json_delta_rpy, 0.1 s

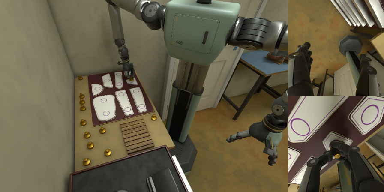R -16 -478 907, -9 15 -98, -99 -7 8, 2, tips 0 -8 143, 23 -5 142, 0 12 146, -23 6 146. L 378 381 1116, -1 0 -100, 0 -100 0, 126, tips 0 76 145, 23 -74 147, 0 -74 147, -23 -74 147. Base. Camera 866 166 1676, -64 -36 -67, -51 86 2

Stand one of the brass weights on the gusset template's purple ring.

{"right": {"position": {"x": 0.4, "y": -0.1, "z": -0.1}, "grip": 0.00}, "left": {"position": {"x": 0.5, "y": -0.1, "z": -0.1}}}
